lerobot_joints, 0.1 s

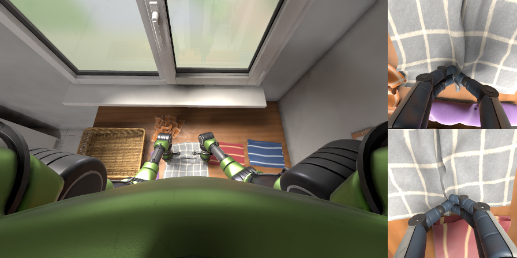R joints -30 -3 64 18 -96 26, 274 -72 17, 2 0 -100, 100 0 2, 0, tips 0 -8 144, 12 2 146, -12 3 145. L joints -11 -9 70 7 -100 10, 272 170 17, 2 0 -100, -100 1 -2, 0, tips 0 12 144, 12 -1 146, -12 -1 146. Torso joints 824. Base. Head 0 69. Camera 88 0 1054, 36 0 -93, 0 -100 0
{"right_j1.pos": -29.6, "right_j2.pos": -3.2, "right_j3.pos": 64.4, "right_j4.pos": 18.4, "right_j5.pos": -95.6, "right_j6.pos": 25.8, "right_grip.pos": 0, "right_thumb_x.pos": 0.0, "right_thumb_y.pos": -8.2, "right_thumb_z.pos": 144.0, "right_index_x.pos": 11.5, "right_index_y.pos": 2.0, "right_index_z.pos": 145.8, "right_middle_x.pos": -11.5, "right_middle_y.pos": 3.1, "right_middle_z.pos": 145.4, "left_j1.pos": -11.3, "left_j2.pos": -8.6, "left_j3.pos": 69.8, "left_j4.pos": 6.9, "left_j5.pos": -99.6, "left_j6.pos": 9.7, "left_grip.pos": 0, "left_thumb_x.pos": 0.0, "left_thumb_y.pos": 11.7, "left_thumb_z.pos": 144.4, "left_index_x.pos": 11.5, "left_index_y.pos": -0.9, "left_index_z.pos": 146.0, "left_middle_x.pos": -11.5, "left_middle_y.pos": -1.5, "left_middle_z.pos": 146.1, "t1.pos": 824.0, "forward.pos": 0.0, "left.pos": 0.0, "turn_left.pos": 0.0, "pan.pos": 0.0, "tilt.pos": 68.7}

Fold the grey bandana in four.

{"right_j1.pos": -29.8, "right_j2.pos": -3.7, "right_j3.pos": 65.3, "right_j4.pos": 18.6, "right_j5.pos": -95.8, "right_j6.pos": 26.1, "right_grip.pos": 10, "right_thumb_x.pos": 0.0, "right_thumb_y.pos": -17.2, "right_thumb_z.pos": 146.0, "right_index_x.pos": 11.5, "right_index_y.pos": 16.0, "right_index_z.pos": 146.8, "right_middle_x.pos": -11.5, "right_middle_y.pos": 16.1, "right_middle_z.pos": 146.4, "left_j1.pos": -11.4, "left_j2.pos": -9.2, "left_j3.pos": 70.7, "left_j4.pos": 7.0, "left_j5.pos": -99.8, "left_j6.pos": 9.9, "left_grip.pos": 14, "left_thumb_x.pos": 0.0, "left_thumb_y.pos": 20.7, "left_thumb_z.pos": 145.4, "left_index_x.pos": 11.5, "left_index_y.pos": -18.9, "left_index_z.pos": 146.0, "left_middle_x.pos": -11.5, "left_middle_y.pos": -19.5, "left_middle_z.pos": 146.1, "t1.pos": 824.1, "forward.pos": 0.0, "left.pos": 0.2, "turn_left.pos": 0.0, "pan.pos": -0.1, "tilt.pos": 68.7}
